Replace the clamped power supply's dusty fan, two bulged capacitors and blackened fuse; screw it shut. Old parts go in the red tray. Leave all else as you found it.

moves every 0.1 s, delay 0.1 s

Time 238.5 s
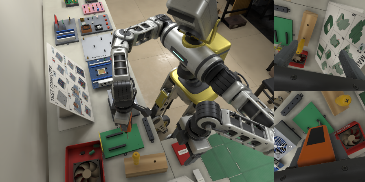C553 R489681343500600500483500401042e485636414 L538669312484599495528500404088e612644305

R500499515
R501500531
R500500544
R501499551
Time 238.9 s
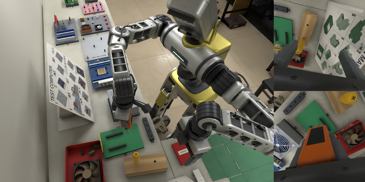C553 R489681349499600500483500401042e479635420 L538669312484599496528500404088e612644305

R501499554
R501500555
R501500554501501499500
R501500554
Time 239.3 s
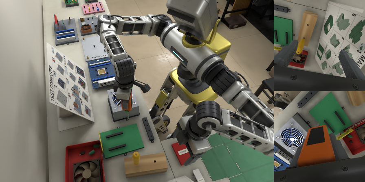C553 R488682372500600500483500401042e466634440 L538669312484599496528500404088e612644305

R501500554
R501500554500500500500e491500549
R501500554e494500552
R501500554500501500500e498502553
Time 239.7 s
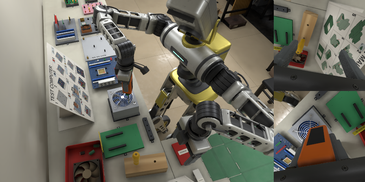C553 R488682395500600500483500402042e459634461 L537669312484599496528500404088e612644305

R501500554
R501501551
R501505538
R501510523
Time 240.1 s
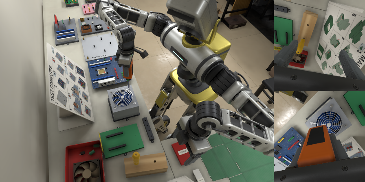C553 R488683418500600499482499402042e459637483 L537669312484599496528500404088e612644305

R500507510
R500502503
hold
hold
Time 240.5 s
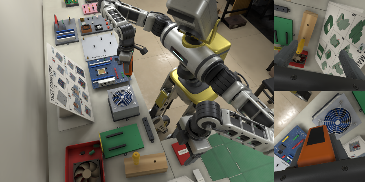C553 R488686424500600500482500402042e460639490 L537669312484599495528500404088e612644305

hold
hold
R501500500
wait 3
R498504500
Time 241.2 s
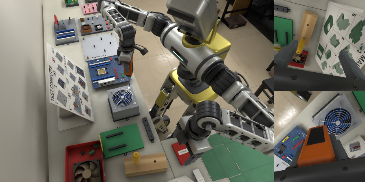C553 R488686424500600500482500402042e460639490 L537669312484599495528500404088e612644305

R496508501
R497512501
R500513500
R500509500
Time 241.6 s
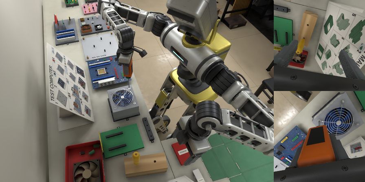C553 R488690424500600500482500402042e460641490 L538669312484599495528500404088e612644305

hold
hold
hold
hold
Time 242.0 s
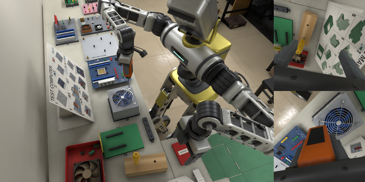C553 R488690424500600500482500402042e460642490 L538669312483599495528500404088e612644305

hold
hold
hold
hold
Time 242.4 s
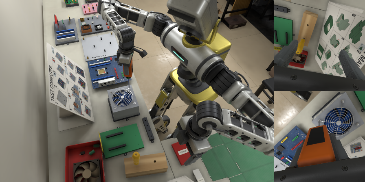C553 R488690424500600500482500402042e460642490 L538669312483599495528500404088e612644305

hold
R499509500
hold
hold
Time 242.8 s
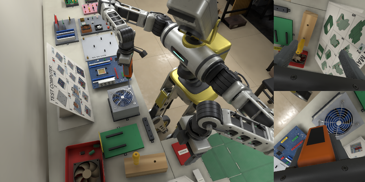C553 R488690424500600500482500402042e460642490 L538669312483599495528500404088e612644305

hold
hold
hold
hold
